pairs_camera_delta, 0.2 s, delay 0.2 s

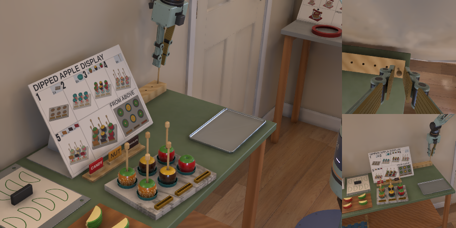R -43 -212 2076, -19 83 52, 55 -34 76, 22. Base. Camera 918, 3 -88 -47

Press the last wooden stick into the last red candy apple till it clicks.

position x=+0 y=+11 z=+6 grip=-22 | base forward=+0 left=+0 turn_left=+0.0
